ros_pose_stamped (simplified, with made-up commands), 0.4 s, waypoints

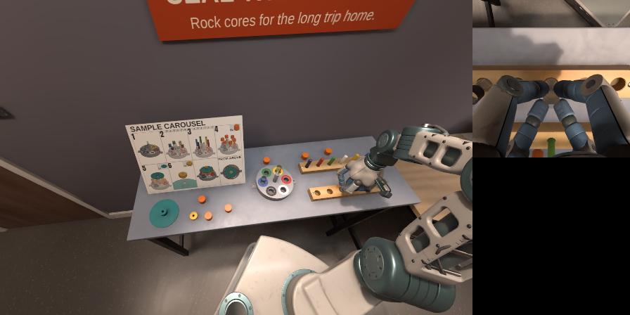R 497 -25 73, 0 0 -100, 13 99 0, 16, tips 0 -17 158, 18 0 158, 0 18 158, -18 0 158. Base. Head 31 55. Camera 2 200 714, 49 29 -82, 51 -86 0
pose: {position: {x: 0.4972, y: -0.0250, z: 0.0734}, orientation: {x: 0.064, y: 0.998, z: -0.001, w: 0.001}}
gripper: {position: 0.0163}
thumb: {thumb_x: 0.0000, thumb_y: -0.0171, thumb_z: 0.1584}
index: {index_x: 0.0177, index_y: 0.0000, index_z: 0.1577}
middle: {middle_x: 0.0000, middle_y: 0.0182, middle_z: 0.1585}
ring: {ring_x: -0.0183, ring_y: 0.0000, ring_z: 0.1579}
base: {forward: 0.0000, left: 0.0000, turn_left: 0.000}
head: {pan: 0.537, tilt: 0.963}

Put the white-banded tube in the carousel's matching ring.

pose: {position: {x: 0.4934, y: -0.0181, z: 0.1078}, orientation: {x: 0.056, y: 0.998, z: -0.001, w: 0.001}}
gripper: {position: 0.0013}
thumb: {thumb_x: 0.0000, thumb_y: -0.0074, thumb_z: 0.1541}
index: {index_x: 0.0077, index_y: 0.0000, index_z: 0.1532}
middle: {middle_x: 0.0000, middle_y: 0.0042, middle_z: 0.1515}
ring: {ring_x: -0.0059, ring_y: 0.0000, ring_z: 0.1520}
